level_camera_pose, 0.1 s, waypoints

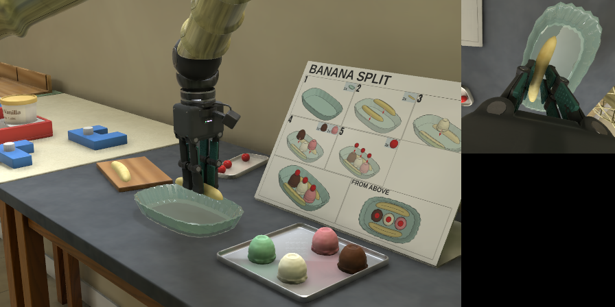R -62 396 1185, 0 100 0, -75 0 -66, 22. Base. Camera 467, 0 28 96, 100 1 0
R485599546500600500425500434022 B500500500

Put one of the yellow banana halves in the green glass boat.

R484608546500600500424500435020 B501500500
